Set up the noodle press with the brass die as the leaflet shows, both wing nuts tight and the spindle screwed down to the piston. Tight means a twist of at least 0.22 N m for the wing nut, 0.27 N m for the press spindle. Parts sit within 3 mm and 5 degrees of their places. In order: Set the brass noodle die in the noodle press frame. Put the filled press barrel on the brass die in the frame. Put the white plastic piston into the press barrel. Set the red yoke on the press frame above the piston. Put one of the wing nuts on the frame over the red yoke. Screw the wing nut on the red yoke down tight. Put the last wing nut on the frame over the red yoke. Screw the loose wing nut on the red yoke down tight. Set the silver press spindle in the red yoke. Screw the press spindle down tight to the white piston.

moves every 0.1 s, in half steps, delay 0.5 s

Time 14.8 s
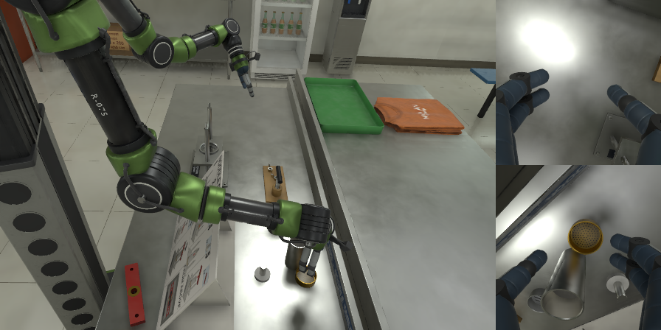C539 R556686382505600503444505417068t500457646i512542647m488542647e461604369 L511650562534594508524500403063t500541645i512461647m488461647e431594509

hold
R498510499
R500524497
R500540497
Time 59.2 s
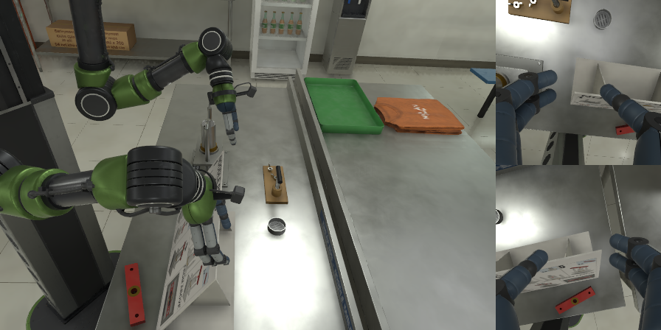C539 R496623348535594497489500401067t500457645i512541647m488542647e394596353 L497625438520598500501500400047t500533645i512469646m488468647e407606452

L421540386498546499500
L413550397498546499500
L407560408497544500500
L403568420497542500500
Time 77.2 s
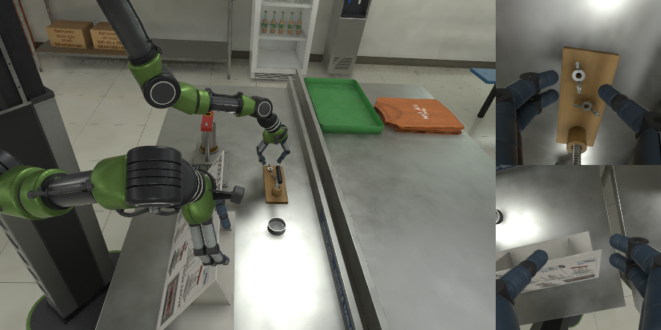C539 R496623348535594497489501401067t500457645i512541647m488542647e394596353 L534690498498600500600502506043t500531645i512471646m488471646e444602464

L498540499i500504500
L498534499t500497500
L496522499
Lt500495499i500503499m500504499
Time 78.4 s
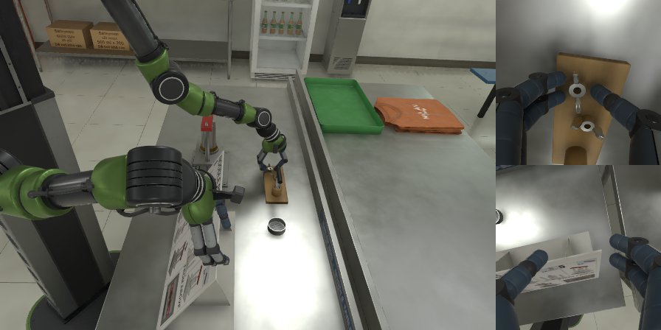C539 R496623348535594497489501401067t500457645i512541647m488542647e394596353 L535701498498600500600502506025t500521644i512479646m488479646e450600467

Lt500495500i500505500m500505500
Lt500495500i500506500m500505500
Lt500495500i500506500m500505500
Lt500498500i500506500m500505500
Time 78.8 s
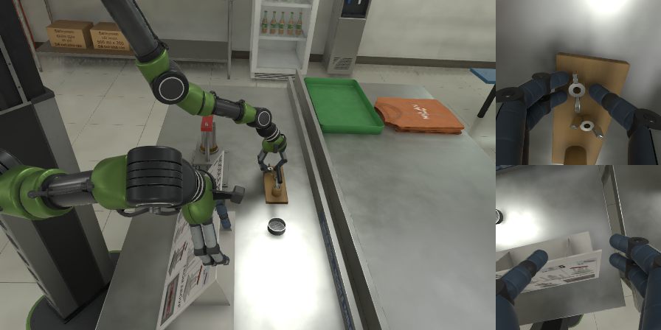C539 R496623348535594497489501401067t500457645i512541647m488542647e394596353 L535700498498600500600502506020t500519645i512483647m488482647e450600467

Li500502499m500501499
Lt500494497i500505497m500504498
Lt500488495i500508496m500507497
Lt500486494i500510496m500509496
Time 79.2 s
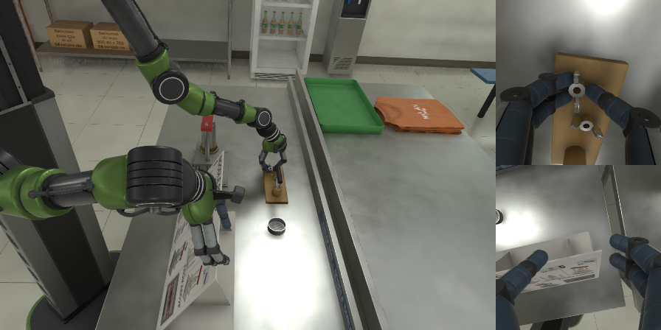C539 R496623348535594497489501401067t500457645i512541647m488542647e394596353 L535700498498600500600502506011t500516646i512488647m488487647e450600467

L496492499i500510496m500509496
L496478499t500488495m500509496
L497464500501498498500
L496458502502498494500t500489496
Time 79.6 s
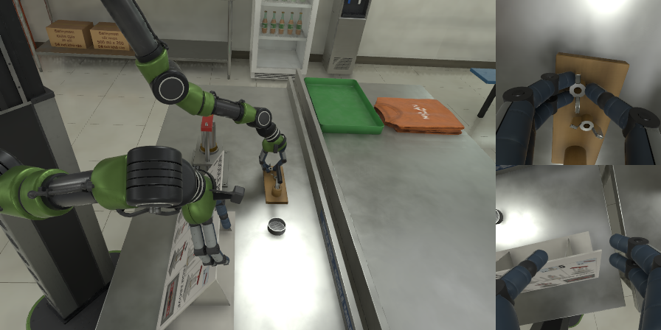C539 R496623348535594497489501401067t500457645i512541647m488542647e394596353 L535700498498600500600502506009t500515645i512489647m488488647e450600467

L484452505504496488500
L465440513507494481500
L441424520510492475500
L422410529510490475500
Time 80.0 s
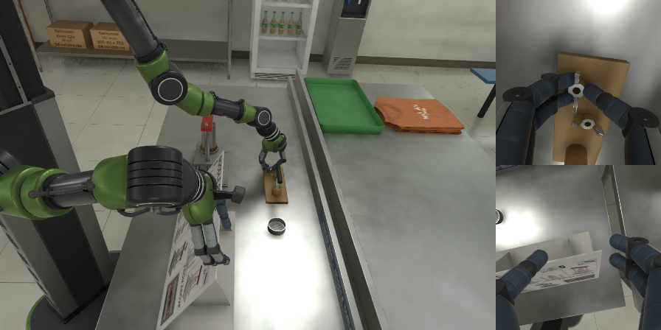C539 R496623349535594497489500401067t500457645i512541647m488542647e394596353 L535698498498600500600502506007t500514644i512489647m488489646e448601466

L412402533509490479500
L410398534508488483500
L412398533506488489500
L414396530505488494500
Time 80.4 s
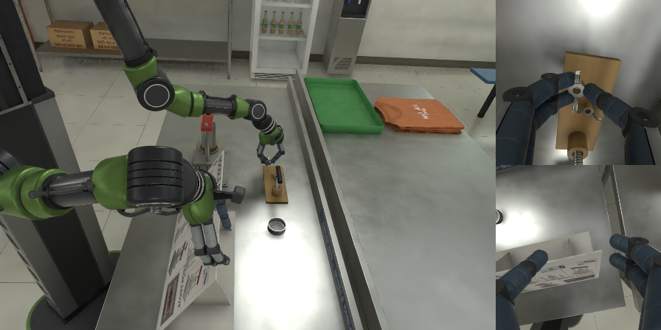C539 R496623348535594497489501401067t500457645i512541647m488542647e394596353 L530689500508600504599492509007t500514645i512489647m488489646e435605461

L417394529504488498500
L418392528500486503500
L416390526498486506500
L415390525495484509500
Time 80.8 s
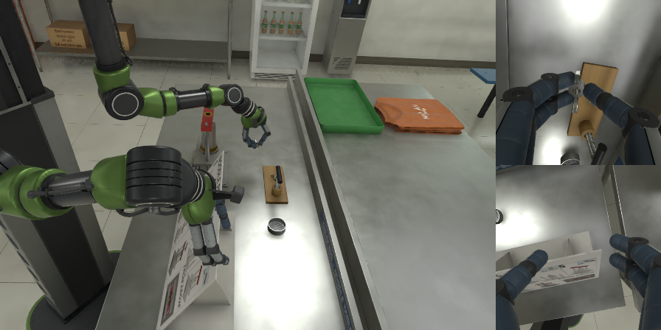C539 R496623348535594497489501401067t500457645i512541647m488542647e394596353 L516672505518598509597480515007t500514645i512489647m488489646e417607452

L409398526493484515500
L405408528490484520500
L401428530486486525500
L401454530485488526500
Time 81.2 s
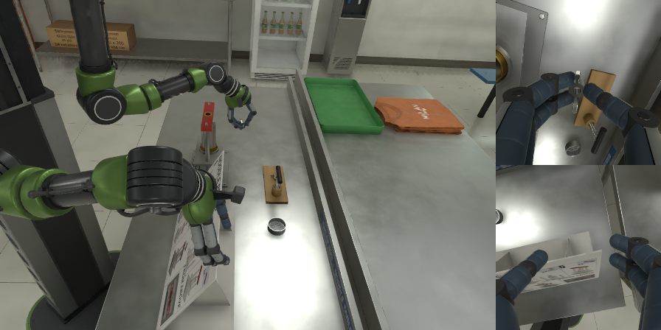C539 R496623348535594497489501401067t500457645i512541647m488542647e394596353 L502653510518598511595480522007t500514645i512489647m488489646e409606445

L410480529484492523500
L428500525487496520500
L451508518489498514500
hold
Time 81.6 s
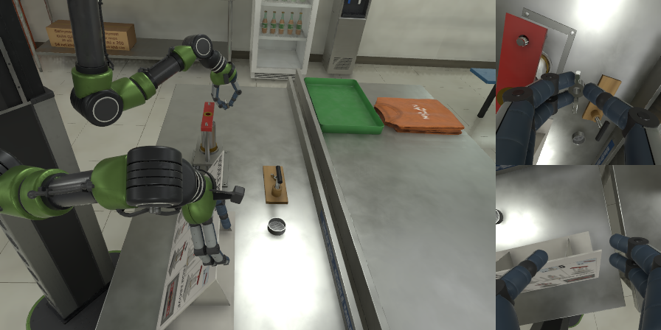C539 R496623348535594497489501401067t500457645i512541647m488542647e394596353 L486638514508599507594490532007t500514645i512489647m488489646e409606443

hold
L494500501
hold
hold
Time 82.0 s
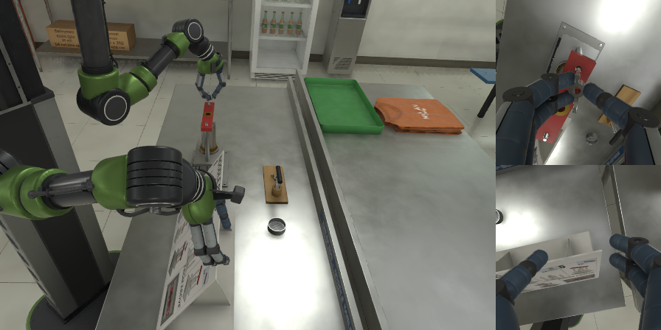C539 R496623348535594497489501401067t500457645i512541647m488542647e394596353 L473636518496600499593504535007t500514645i512489647m488489646e413606445

L497498500
hold
L503502502
L506504505
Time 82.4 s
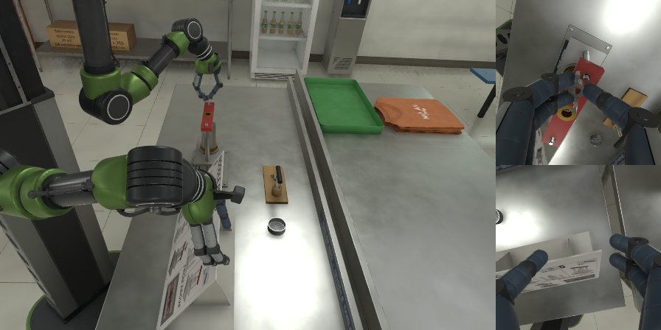C539 R496623348535594497489501401067t500457645i512541647m488542647e394596353 L472637519494600498593506535007t500514645i512489647m488489646e413606445

L509508507
L509508507
L506508505
L502508501
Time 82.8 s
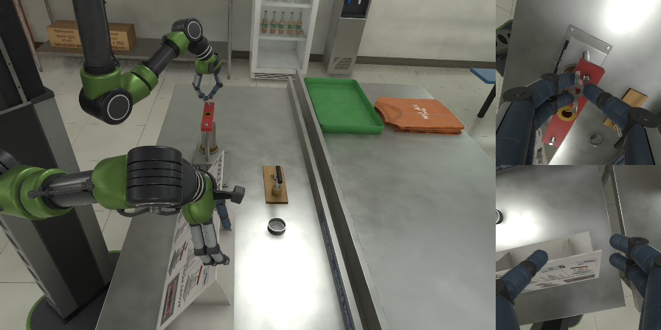C539 R496623348535594497489501401067t500457645i512541647m488542647e394596353 L472637519494600498593506535007t500514645i512489647m488489646e413606445

L498508499
L498508499
L498508499
L497508500
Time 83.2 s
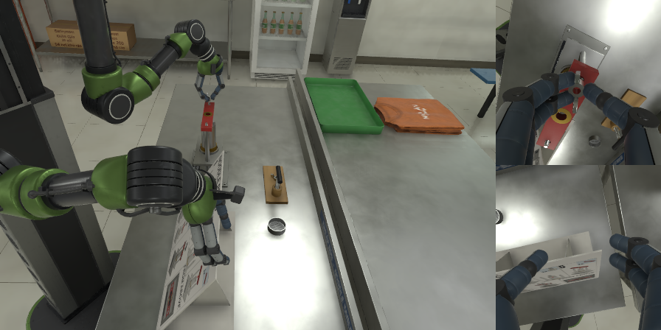C539 R496623348535594497489501401067t500457645i512541647m488542647e394596353 L474638520494600498593506536007t500514645i512489647m488489646e414606447

L497508500
L497508500500502500500
L497506500501516498500
L497502500501532498500
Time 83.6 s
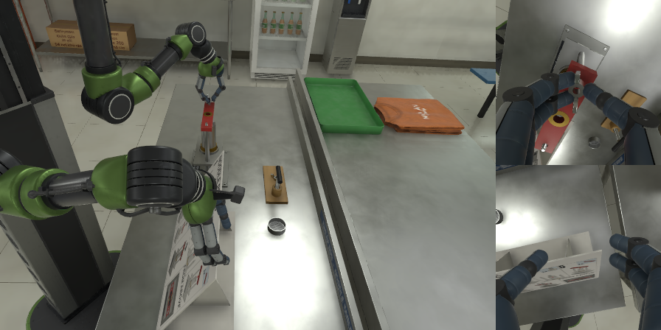C539 R496623348535594497489501401067t500457645i512541647m488542647e394596353 L475640520494600498593506535007t500514645i512489647m488489646e414606447

L497502500500544500500
L497502500500548500500
L497502500500550500500
L497502500500550500500
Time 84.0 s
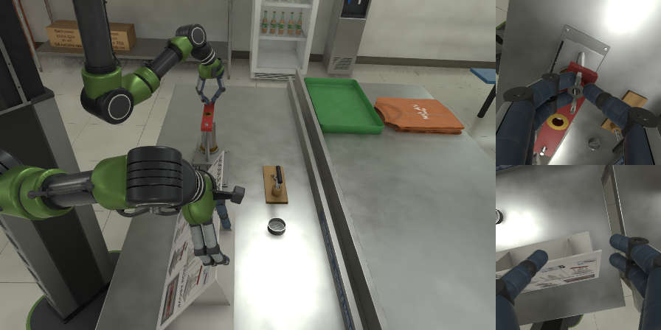C539 R496623348535594497489501401067t500457645i512541647m488542647e394596353 L475641520494600498594506533007t500513645i512490646m488488646e414606446

L497502500500552500500
L497500500500548500500
L497496500500534500500
L497490500
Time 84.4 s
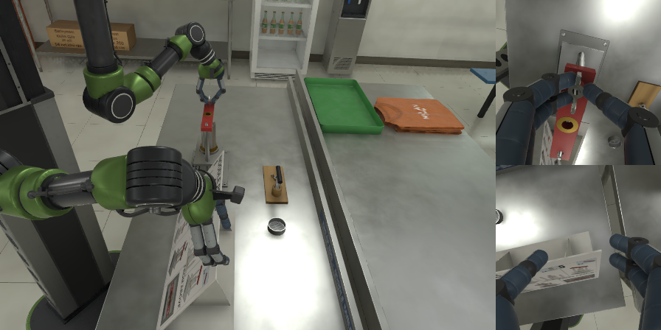C539 R496623348535594497489501401067t500457645i512541647m488542647e394596353 L475641520494600500600506508007t500513645i512490646m488488646e415606448

hold
hold
L496492502500502500500
hold
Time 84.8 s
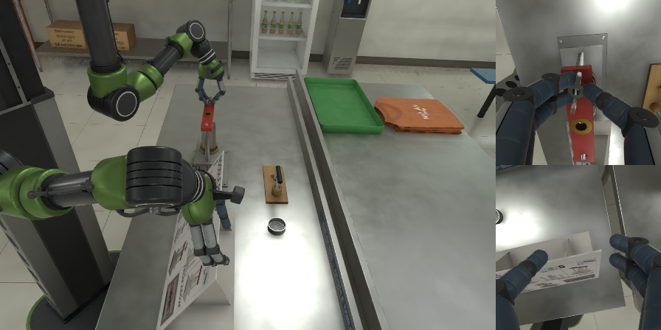C539 R496623348535594497489501401067t500457645i512541647m488542647e394596353 L475641520494600502598506481007t500513645i512490646m488488646e417607451

hold
hold
L497496500t500495498i500505498m500505498
L497498500t500500499i500501500m500501500
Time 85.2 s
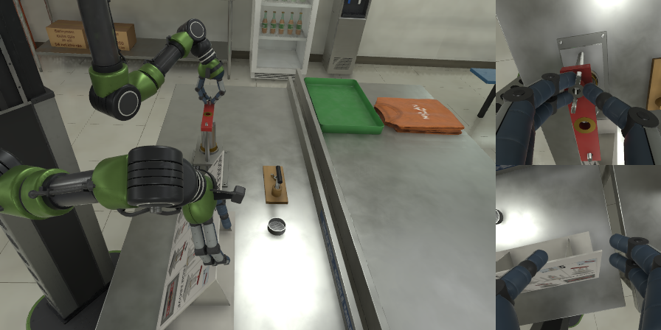C539 R496623349535594497489500401067t500457645i512541647m488542647e394596353 L475641520494600502597506478007t500513645i512490647m488488646e417607451

Lt500502500i500498500m500498500
L497498500501500498500t500502500i500497500m500497500
L493498499507500498500t500503500i500496500m500496500
L490496500512500497500t500508500i500489500m500492500
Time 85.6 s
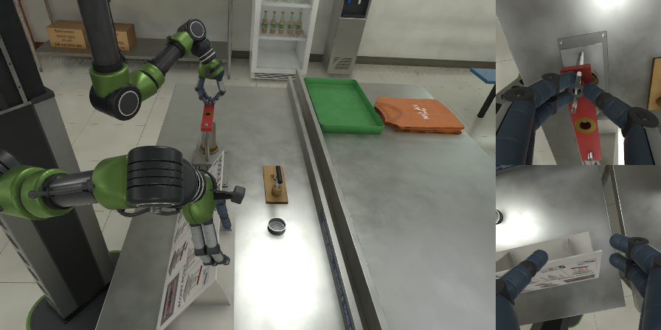C539 R496623348535594497489501401067t500457645i512541647m488542647e394596353 L475641520494600502597506477008t500514645i512490647m488488646e417607451

L487494497518500496500t500516500i500482500m500484500
L487492497521500496500t500515501i500483500m500485500
L485492496521500496500t500509500
L486492499521500496500
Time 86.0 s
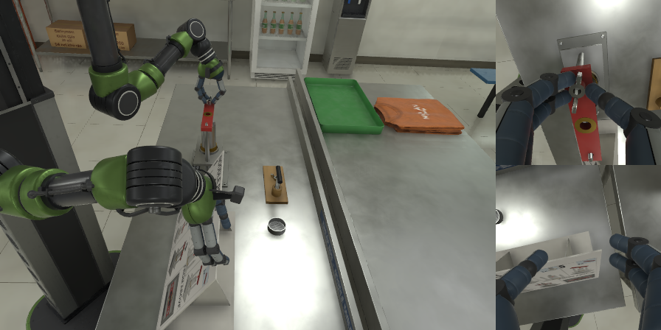C539 R496623349535594497489501401067t500457645i512541647m488542647e394596353 L474641520495600503597506478013t500517645i512488647m488485647e417607451

L486492499521500496500t500501500
L484494498521500496500
L479494484515500497500
L469498471
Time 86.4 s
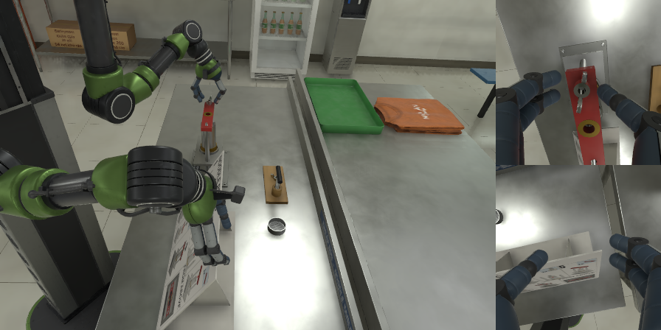C539 R496623348535594497489501401067t500457645i512541647m488542647e394596353 L473640520497599514597506478045t500532646i512470647m488470647e413606445

L457498474
L447498490
L451498515500498500500
L459500534
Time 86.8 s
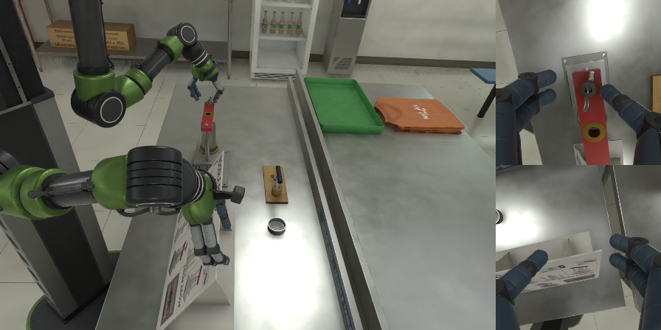C539 R496623348535594497489500401067t500457645i512541647m488542647e394596353 L471639519499597526598507479048t500533646i512468647m488468647e409605438

L482500549500494500500
L504500554500490500500t500496500
L529500540500488500500
L547500524500488500500t500498500
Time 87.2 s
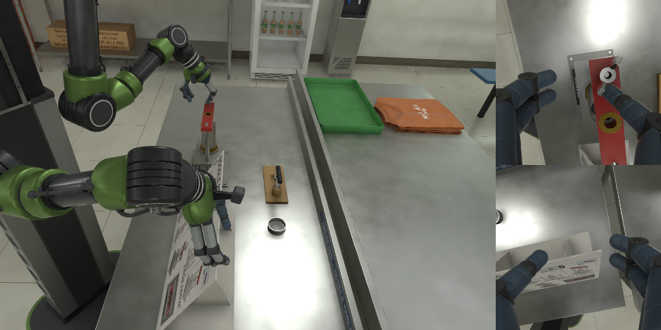C539 R496623348535594497489501401067t500457645i512541647m488542647e394596353 L463639517499596527598506479051t500536646i512468647m488468647e407604432

L552500495500488500500t500501500
L546500473500486500500t500503500
L527500452500486500500t500504500
L504500442500488500500t500505500
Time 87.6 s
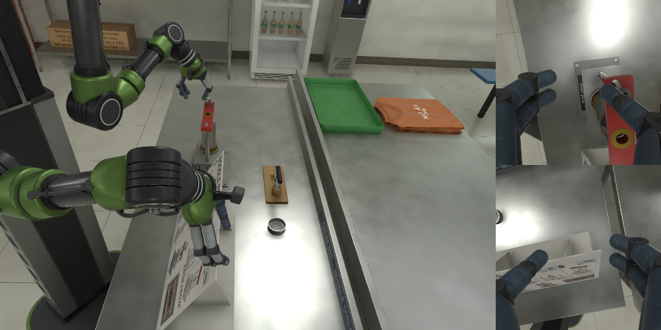C539 R496623348535594497489501401067t500457645i512541647m488542647e394596353 L463639524498596527598506483046t500531646i512468647m488468647e411605437

L476500446500488500500t500504500
L456500459500488500500t500503500
L445498483501488498500t500501500
L444498507500488500500
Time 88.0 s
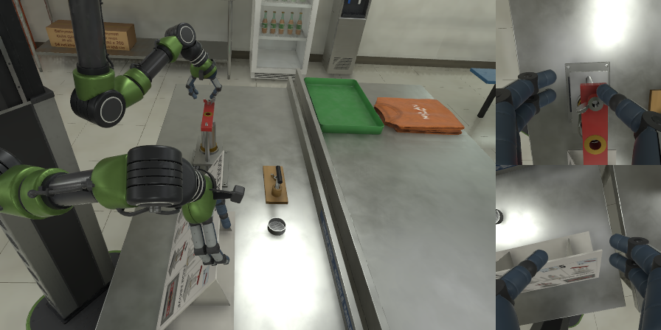C539 R496623349535594497489500401067t500457645i512541647m488542647e394596353 L471639522496596526599507491045t500530645i512468647m488468647e409605439

L458500531500488500500t500497500
L478500548500488500500t500495500
L505500552500488500500t500495500
L527500546500488500500t500496500
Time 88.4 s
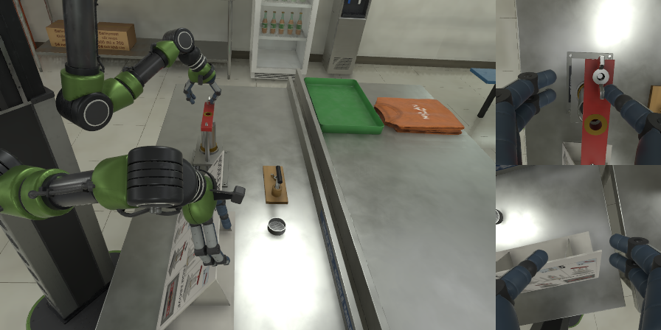C539 R496623348535594497489501401067t500457645i512541647m488542647e394596353 L466639515494596526600507498052t500537645i512468647m488468647e403603431

L546500525500488500500
L554500502500488500500
L548500474502488501500
L534500456501488498500t500504501
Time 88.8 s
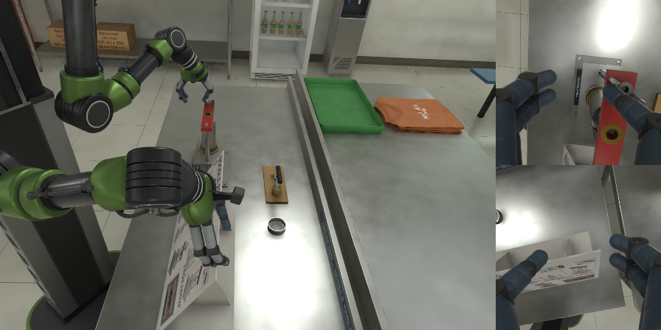C539 R496623348535594497489501401067t500457645i512541647m488542647e394596353 L461639520493596525600506505048t500533645i512468647m488468647e407604432

L507500445501488498500t500505501
L482498445500488500500
L459498458500488500500t500503500
L446498478500488500500t500500499
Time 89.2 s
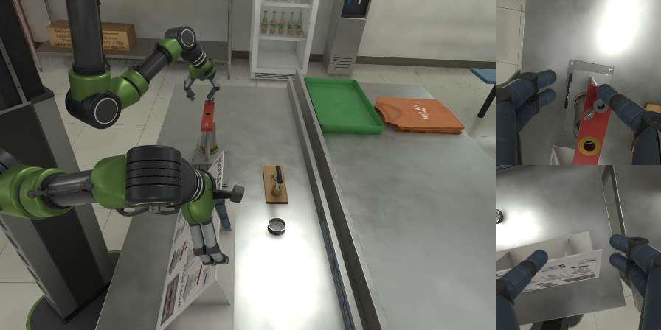C539 R496623349535594497489500401067t500457645i512541647m488542647e394596353 L469639522490596525599507512044t500529645i512468647m488468647e408605438

L447500507500488500500
L456500531500488500500t500496499
L478498548500488500500t500495499
L500500556500488500500t500495500
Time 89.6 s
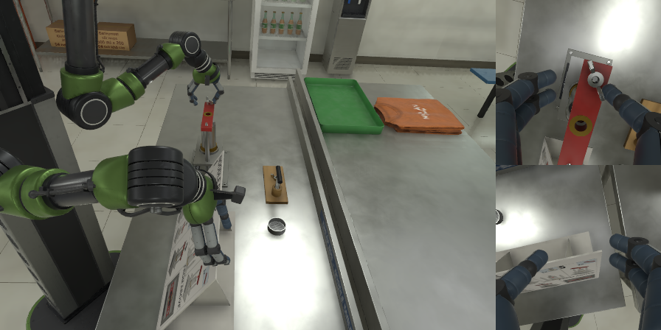C539 R496623348535594497489501401067t500457645i512541647m488542647e394596353 L469639514489596524598507520051t500536646i512468647m488468647e401603434

L527500544500486500500t500497500
L542500527502488501500
L539500512
L522498504500496500500t500504501
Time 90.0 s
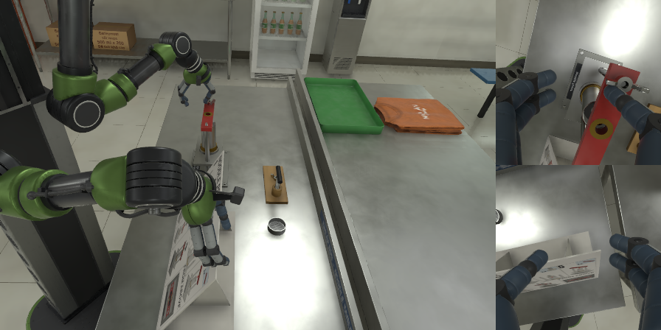C539 R496623348535594497489501401067t500457645i512541647m488542647e394596353 L461639516487596523596506526049t500534645i512468647m488468647e402603430

hold
Lt500505501
L500500500t500505501
Lt500505501
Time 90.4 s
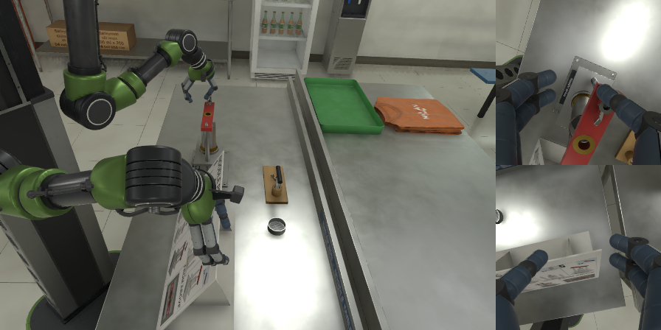C539 R496623349535594497489501401067t500457645i512541647m488542647e394596353 L466639522485596523594507533043t500529645i512468647m488468647e406605437

hold
Lt500504500
hold
hold
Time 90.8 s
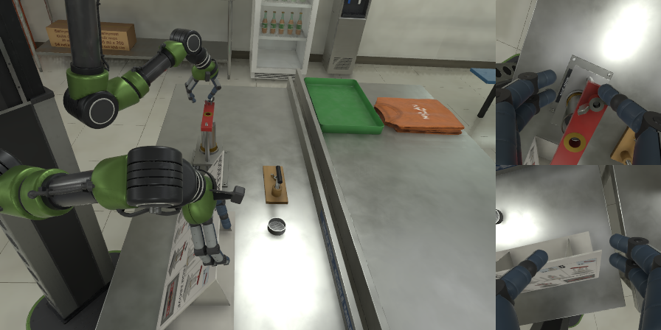C539 R496623348535594497489501401067t500457645i512541647m488542647e394596353 L467639522485596522594507533046t500531645i512468647m488468647e407605438

hold
Lt500501500
L498498499
L510498490500496500500
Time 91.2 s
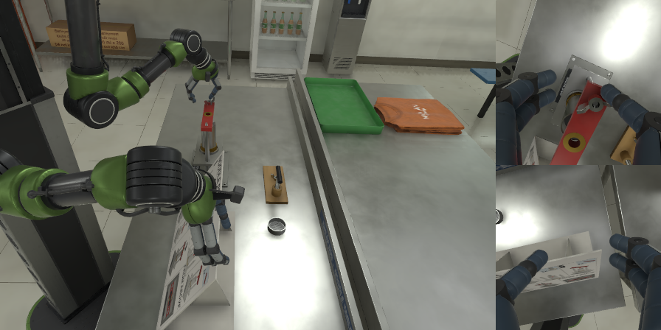C539 R496623348535594497489501401067t500457645i512541647m488542647e394596353 L468639522485596522594507533049t500534646i512468647m488468647e407605438

L524498478500492500500
L524500463t500500499
L514500450
L488500450t500499500
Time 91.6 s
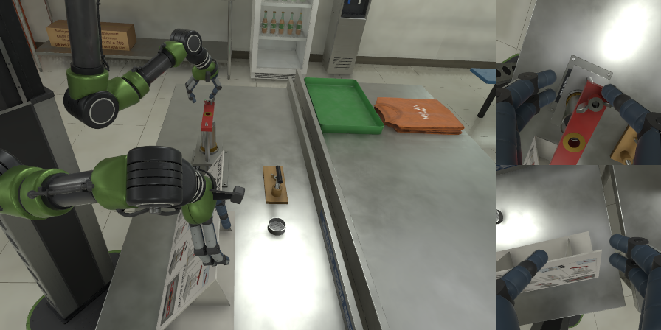C539 R496623348535594497489501401067t500457645i512541647m488542647e394596353 L468639522485596522594507533049t500535646i512468647m488468647e407605438

L466500456
L449498478
L443500502t500496500
L451498528
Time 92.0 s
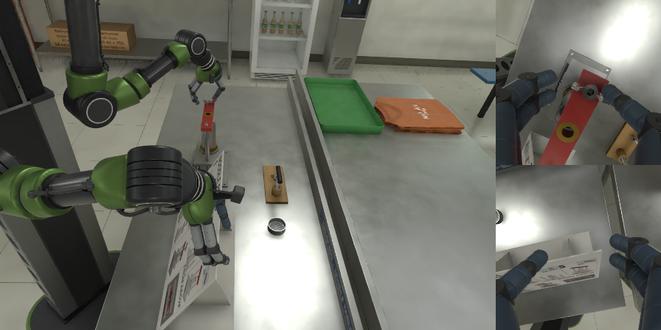C539 R496623349535594497489500401067t500457645i512541647m488542647e394596353 L471640517484596522593507537050t500535645i512468647m488468647e404604439

L466500547t500495500
L493500555t500495500
L518500555
L539500538
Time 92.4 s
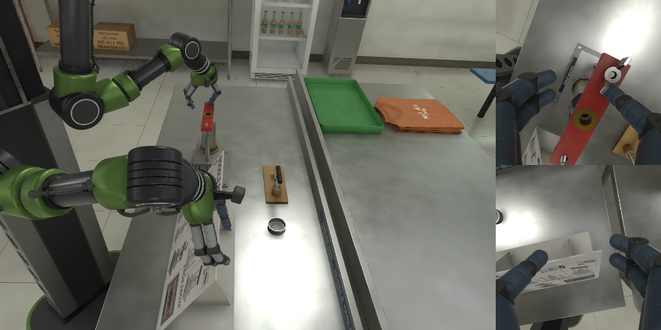C539 R496623348535594497489501401067t500457645i512541647m488542647e394596353 L465640512485596521593506536051t500537646i512468647m488468647e399602432

L552500518t500502500
L550500488t500505500
L540500465t500506500
L515500451t500506500
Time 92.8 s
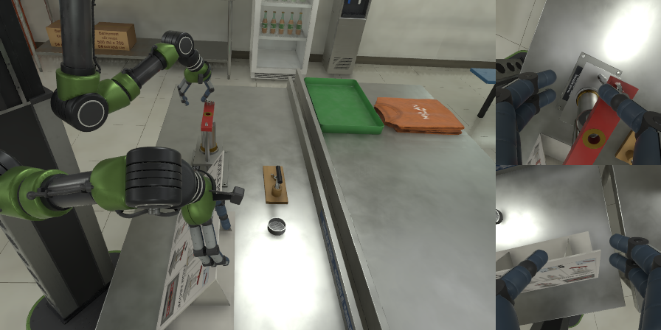C539 R496623348535594497489501401067t500457645i512541647m488542647e394596353 L463640519485596521593507536044t500529645i512468647m488468647e404604434

L490498447
L473498459
L467498474
L467498490t500498500
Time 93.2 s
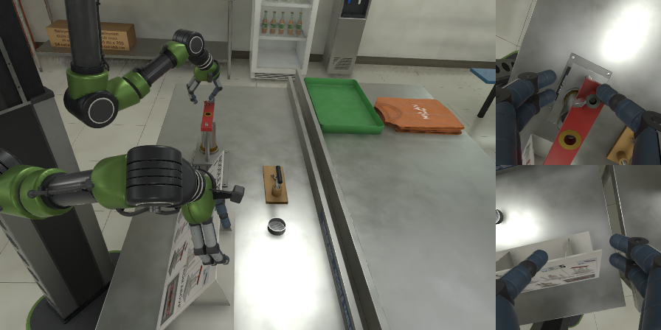C539 R496623349535594497489500401067t500457645i512541647m488542647e394596353 L471640519484596521593507537046t500531645i512468647m488468647e406605439

L467498500
L470500507t500495500
L470500512t500493500
L471500521502498501500t500491500
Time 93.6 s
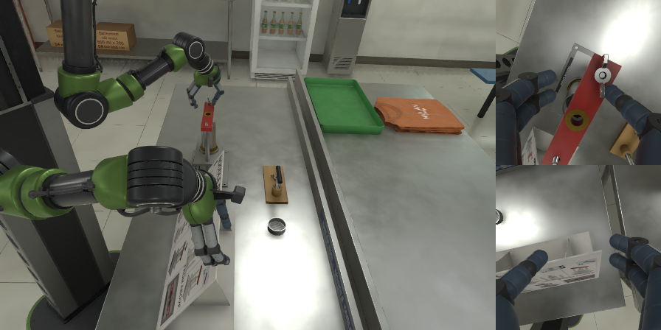C539 R496623348535594497489501401067t500457645i512541647m488542647e394596353 L469640512485596522593507537052t500537645i512468647m488468647e400603435

L470500530t500488500
L473500532t500485499
Lt500483499
Lt500481498
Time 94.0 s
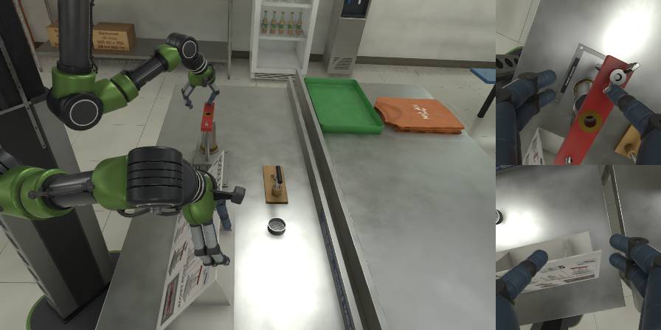C539 R496623348535594497489501401067t500457645i512541647m488542647e394596353 L465640511486597521593506536056t500541646i512468647m488468647e399602432

Lt500479497
Lt500477497
Lt500475496
Lt500474496
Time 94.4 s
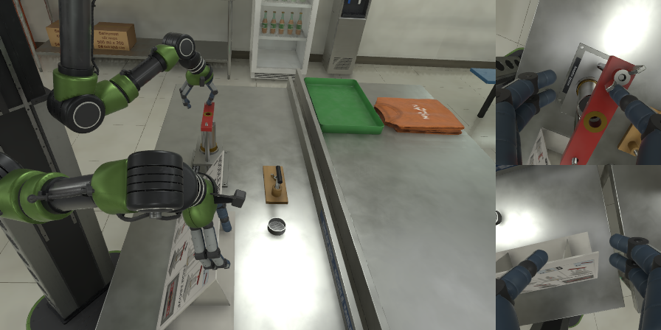C539 R496623347535594497489501401067t500457645i512541647m488542647e394596353 L464640511487597521594506532058t500543646i512468647m488468647e401602430

Lt500473495
Lt500472495
Lt500470494
Lt500469494
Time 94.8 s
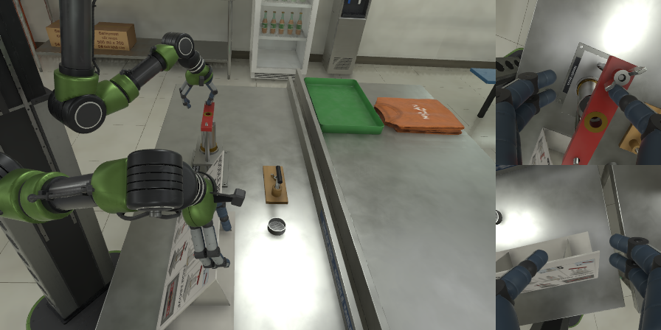C539 R496623347535594497489501401067t500457645i512541647m488542647e393596353 L464640512488597520595506531057t500542646i512468647m488468647e401602430

Lt500469493
Lt500468492
Lt500468492
L474500530t500467491
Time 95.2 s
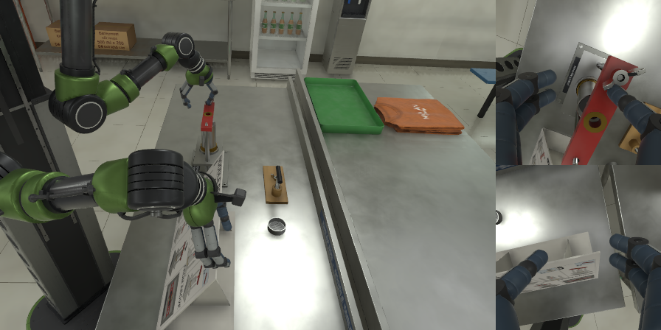C539 R496623348535594497489501401067t500457645i512541647m488542647e393596353 L465640512488597520595505531055t500540646i512468647m488468647e401602430

L473500532t500466491
hold
L475500529
hold
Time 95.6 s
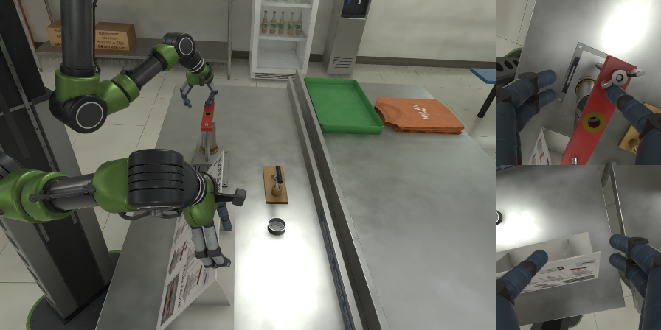C539 R496623348535594497489501401067t500457645i512541647m488542647e393597354 L465640512488597520595505531053t500538646i512468647m488468647e401602431

Lt500475492
L475500526
Lt500476493
Lt500477493
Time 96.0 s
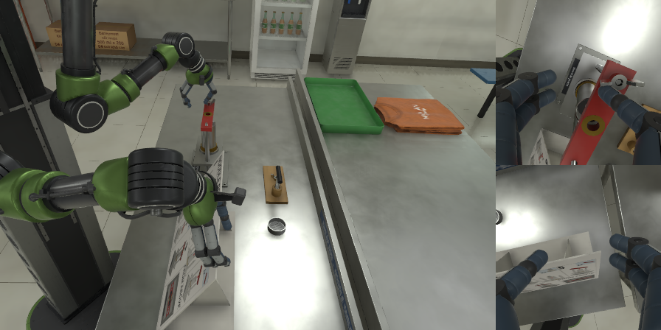C539 R496623348535594497489501401067t500457645i512541647m488542647e393597354 L464640513488597520595505532045t500530645i512468647m488468647e401603431

R492494504t500496500i500504500m500504500 L476500524t500483497i500505500m500505500
R489488494498502499500t500487500i500513500m500512500 L483500512t500492500
R486482482498506499500t500487500i500513500m500513500 L494500501t500495501i500505500m500505500
R481470460498510499500 L505500496t500495500i500506500m500505500
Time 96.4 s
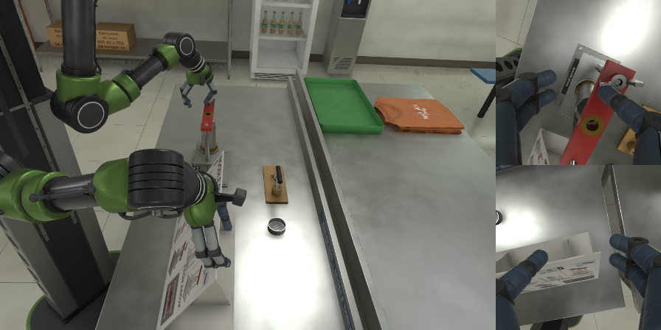C539 R496623348535594497489501401067t500457645i512541647m488542647e393596353 L465640513488597520594505532045t500530645i512468647m488468647e402603431

R478460437500514500500t500496500 L516498495i500505500m500505500
R476454416500518500500 L521490496t500493499i500504500m500504500
R476450403499520502500 L521482496t500493500
R476452403499520502500 L515474497t500498499i500502499m500502499
